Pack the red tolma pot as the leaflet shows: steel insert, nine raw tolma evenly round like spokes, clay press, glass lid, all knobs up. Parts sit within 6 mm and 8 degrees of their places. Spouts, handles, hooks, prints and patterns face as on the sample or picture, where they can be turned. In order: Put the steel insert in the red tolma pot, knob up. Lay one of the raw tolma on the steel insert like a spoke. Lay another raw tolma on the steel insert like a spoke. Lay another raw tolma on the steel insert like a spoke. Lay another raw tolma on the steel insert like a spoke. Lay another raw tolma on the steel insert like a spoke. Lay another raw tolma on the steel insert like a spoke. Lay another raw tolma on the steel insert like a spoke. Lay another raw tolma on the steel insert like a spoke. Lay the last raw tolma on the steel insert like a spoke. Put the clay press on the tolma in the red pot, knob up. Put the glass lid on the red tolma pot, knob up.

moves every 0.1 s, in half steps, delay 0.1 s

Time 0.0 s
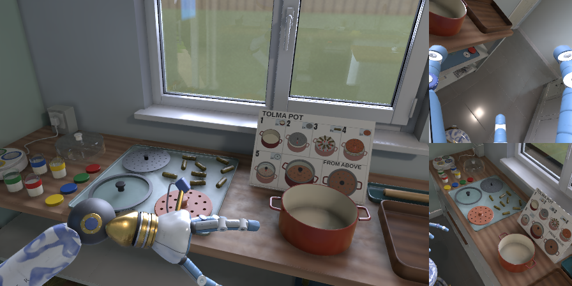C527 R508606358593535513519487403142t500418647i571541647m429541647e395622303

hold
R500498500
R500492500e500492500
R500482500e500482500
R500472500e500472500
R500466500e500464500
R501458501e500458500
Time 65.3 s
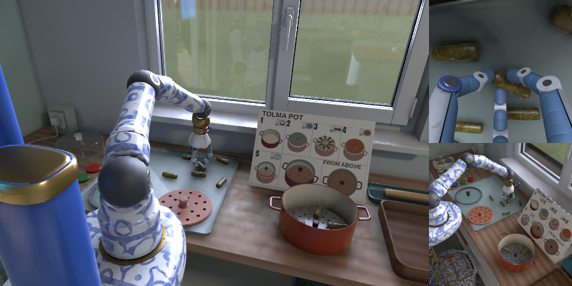C527 R485664536494599508560510421020t500482646i516509646m485509646e448563472

R524420468500490500500
R548432452500480500500e516444474
R572454438500470500500e533458478
R587470433500466500500
R588476431500464500500
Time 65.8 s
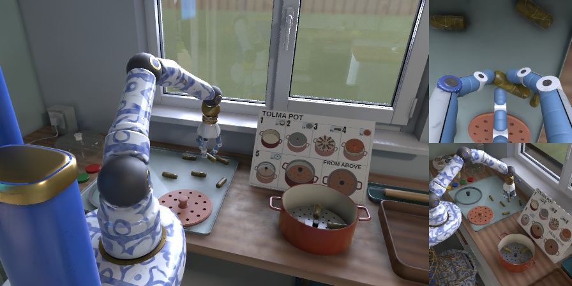C527 R499649523492599508575511434019t500482646i516509646m485509646e454550465

R588478431499464499500
R590480430499464499500
R590480430499464499500
R590480433500464500500
R588480431500464500500
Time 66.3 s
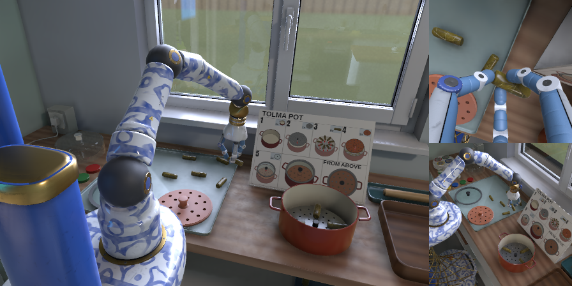C527 R522643504490599504592511462019t500482646i516509646m485508646e470544459

R590480430499464499500
R590480430500464497500
R588482431501464499500
R590484430500464500500
R590488430499464499500e557514479
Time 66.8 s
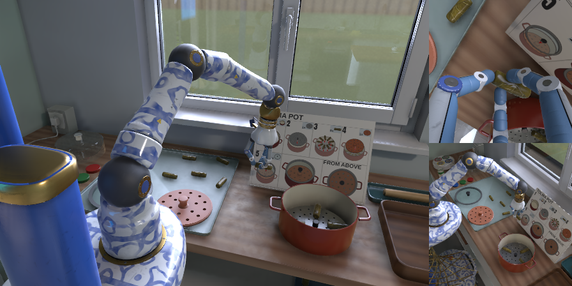C527 R545638485489599501599511495019t500482646i516509646m485508646e486543452

R587492430499464499500e557518479
R588494429501464499500e558520474
R590496427501464499500
R590498427500464497500
R588504429499464499500
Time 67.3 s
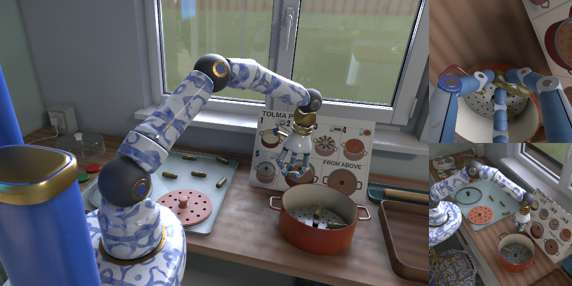C527 R569637466490599497596511527019t500482646i516509646m485508646e502549444

R587506430500464500500
R584506430501468499500
R579506433501474499500
R561506450500484497500
R539504468
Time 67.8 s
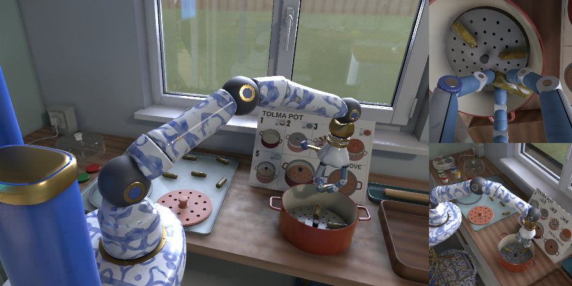C527 R590639449490599495585511551019t500482646i516509646m485508646e518561433

R518500486
R507500495500500500500
hold
hold
R499510501
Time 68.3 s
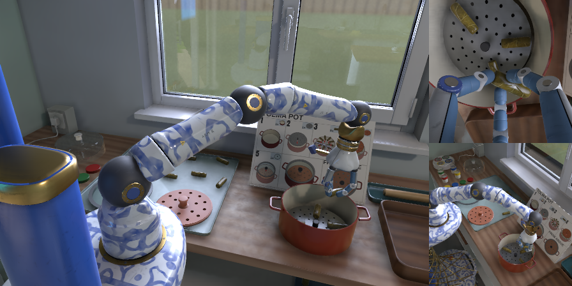C527 R592639447491599494585511552019t500482646i516509646m485508646e520563432

R499526501
R500548500
R501566501
R501574501
R500572500
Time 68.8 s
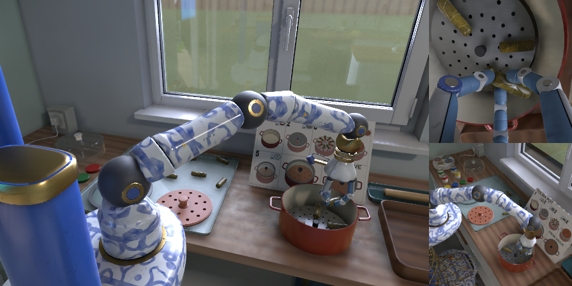C527 R592652447491599494585511552019t500482646i516509646m485508646e522569433

R500554500
R500538500
R500526500
R500520500
Rt500499500i500500499m501500500
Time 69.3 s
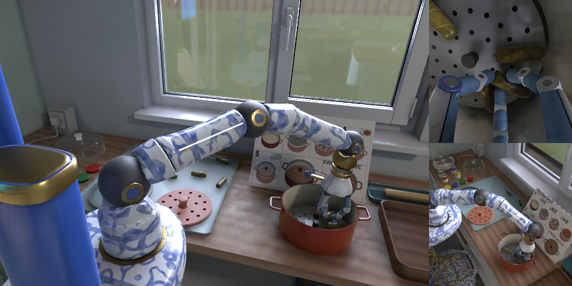C527 R592663447491599494585511552019t500482646i516509646m485508646e523574433

R500504500t500496500i503502500m497502500
Rt500494500i505503500m495503500
Rm495503500
hold
hold
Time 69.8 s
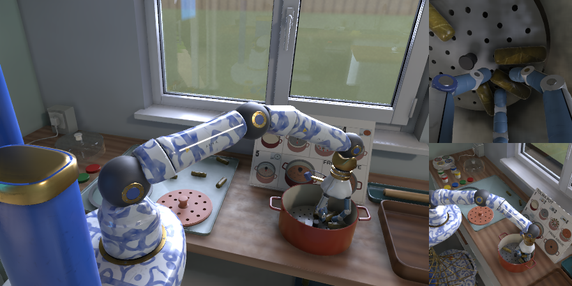C527 R592663447491599494585511552031t500476646i520512646m480512646e523575433

hold
R500482500
R500460500t500498500i502502500m498501500
R499430499
R496408502500498500500i502501500
R481398512500494500500
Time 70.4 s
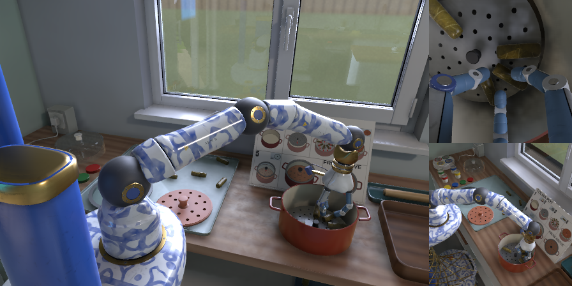C527 R592655447491599495585510552034t500475646i522513646m478512646e522570433

R462406525500490500500e457432518
R436436539500488500500e441430533
R415470553499488501500
R406490560499488501500
R403498561499486501500
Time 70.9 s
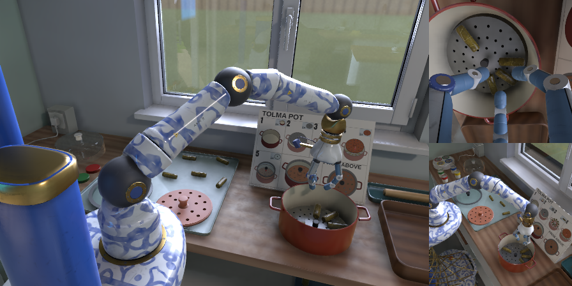C527 R577636457492600494580510560036t500474646i523513646m478513646e505549440

R404504559499486501500
R404510559499486501500
R403516561500488500500
R404518559500488500500
R405522558499486501500
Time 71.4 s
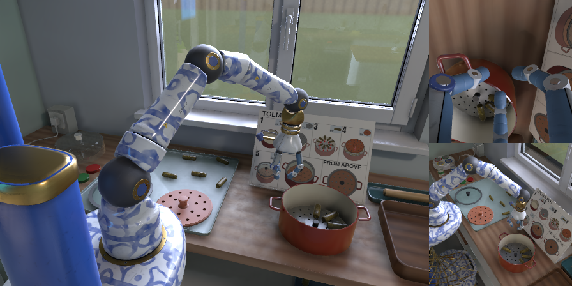C527 R552639473493600493572510569036t500474646i523513646m478513646e489540446

R407528559500486503500
R407532559501486501500
R410534556500488500500e452502530
R411536554500488500500
R416538551499490501500
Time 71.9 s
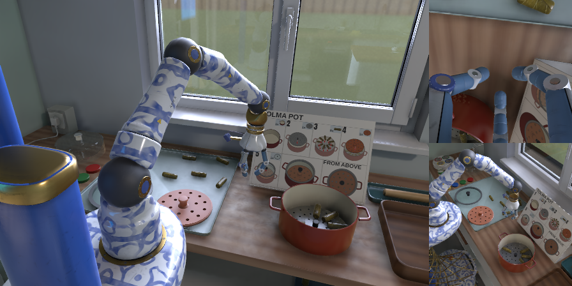C527 R527647488494599492563510577036t500474646i523513646m478513646e476539453

R436528539500492503500
R459516525
R481508510
R495504503500500500500
R500500500
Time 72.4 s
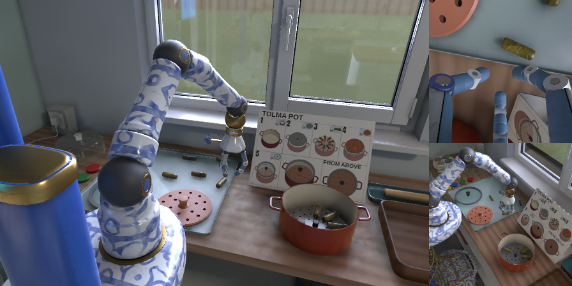C527 R515652495494599491559511580036t500474646i523513646m478513646e472541456

hold
hold
hold
R492506503
R481514507
R468526512
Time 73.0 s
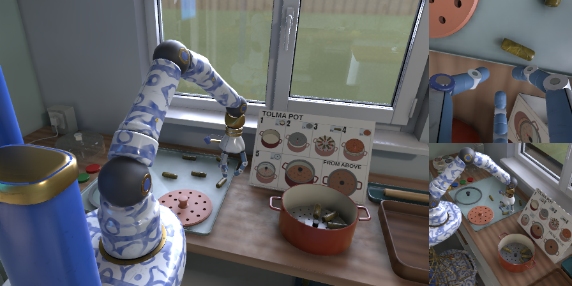C527 R514653496494599491559511580036t500474646i523513646m478513646e471542457

R461534513
R464536513
R471536511
R483534507
R493530502
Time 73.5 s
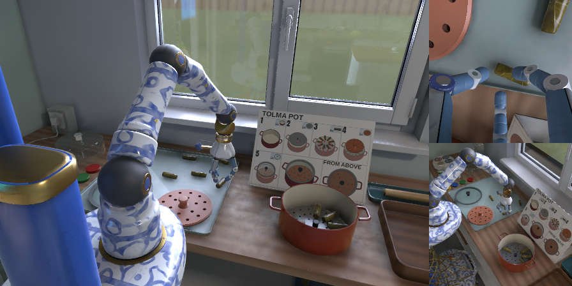C527 R506662499494599491559511580036t500474646i523513646m478513646e469546461

R499524499
R501518499
R500510500
R500504500
hold
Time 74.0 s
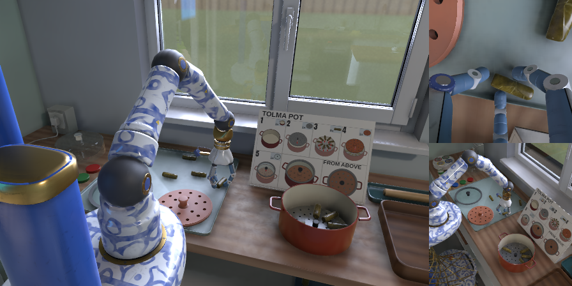C527 R505667499494599491559511580036t500474646i523513646m478513646e470548462

Rt500502500i498499500m502499500
Rt500507500i493496500m507496500
Rt500501500i499499500m501500500
Rt500501500i497498499m503499499
Rt500503500i497499500m503499500
Ri496498500
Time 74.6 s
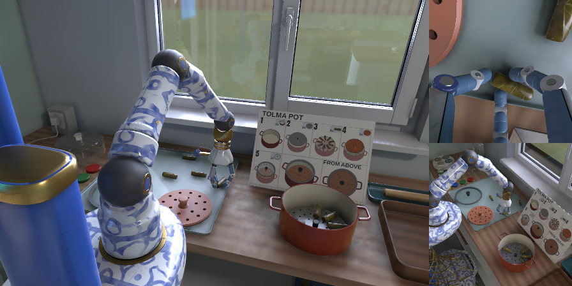C527 R505667499494599491559511580029t500477646i519511646m481511646e470548462

Rm503498501
Rt500504500i496498500m504498500
Rt500502500i497498499m503498499
Rm503498498
Rt500502499i496498498m503498498
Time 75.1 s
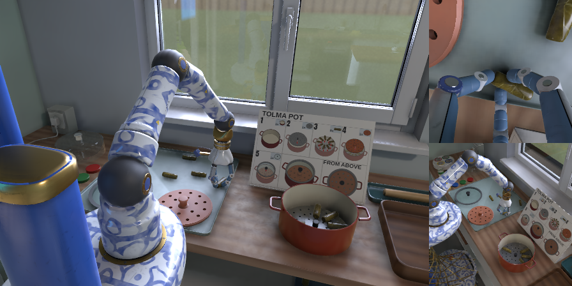C527 R505667499494599491559511580020t500482646i516509647m484509647e470548462

Rm503498499
hold
Ri497499499
hold
R500498500
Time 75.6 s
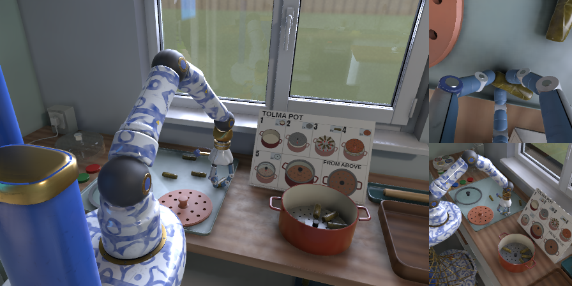C527 R505667499494599491559511580018t500483646i515508646m485508647e470548462

R500484500
R501466499
R510438492500494500500
R525418485500488500500
R551424468500480500500
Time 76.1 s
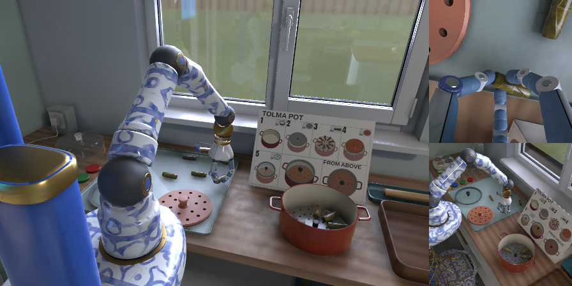C527 R507658498494599491556510582018t500483646i515508646m485508647e469541457

R573442455500470500500e525472466
R585456447500466500500
R588462444499466499500
R589468443499466499500
R589470443500466500500
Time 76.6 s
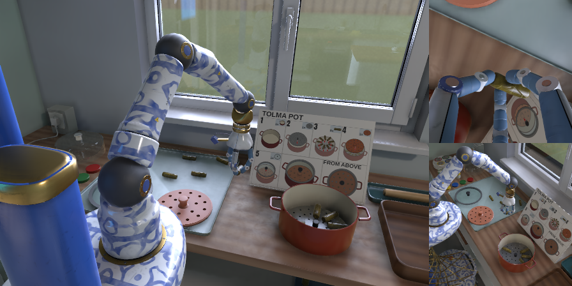C527 R526644485496599490532511594018t500483646i515508646m485508647e478535448

R590474441501466499500
R590476441500464497500
R592482443499464499500
R593488441500466500500
R592494440501466499500
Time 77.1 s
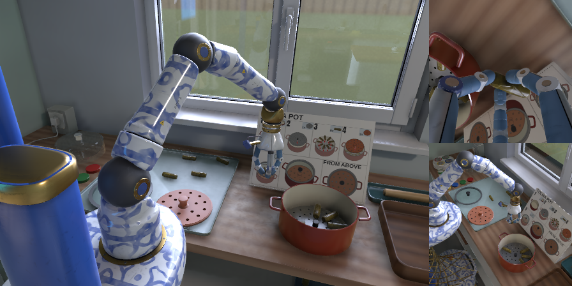C527 R551638470499599489500511599018t500483646i515508646m485508647e491536440

R592498440500466497500
R588502444500468497500
R581506449501472499500
R560506460501482499500
R540504474
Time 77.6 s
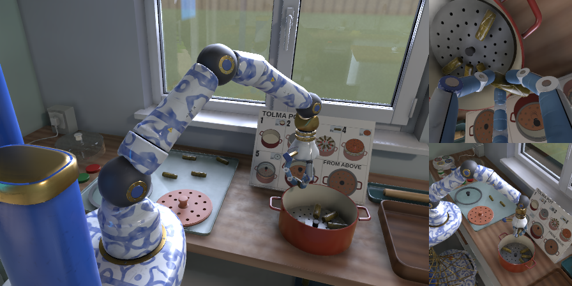C527 R573638455502600490473510596018t500483646i515508646m485508647e504542433

R518502489499498499500
R505500497
hold
hold
R500510500e498506509
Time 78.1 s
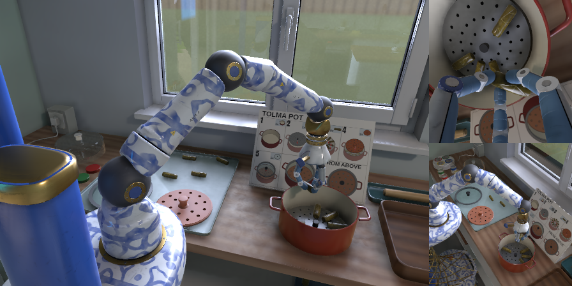C527 R577639453503599490471511595018t500483646i514508646m485508647e506543432

R500526503
R500548503
R501566501
R501574501
R500572500
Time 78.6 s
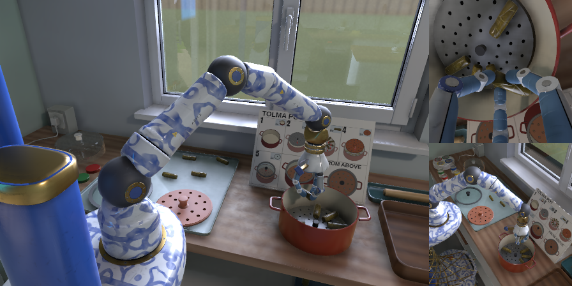C527 R577650453503599490471511595018t500483646i514508646m485508647e509549435

R499556499
R499540499
R500528500
R500520500
R500510500t500499500i500500499m501500499
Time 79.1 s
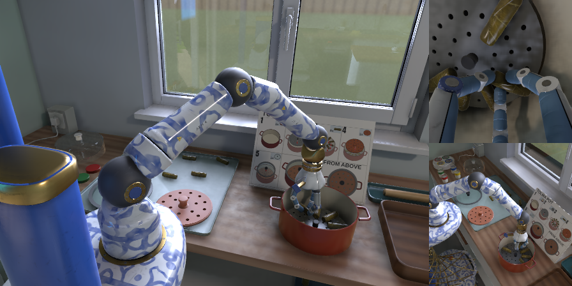C527 R577663453503599490471511595018t500483646i514508646m485508647e512555437

Rt500496500i504502500m497502499
Rt500494500i506503500m495504500
Rt500494501i505503501m495504501
Rm496502501
Rm498501500
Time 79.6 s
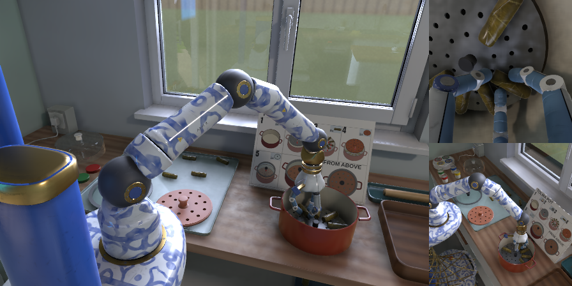C527 R577663453503599490471511595030t500477647i520511646m480512647e512555437

hold
hold
R500484500
R500462500t500498499i502501500m498501500
R500430500
R497408503i502501500
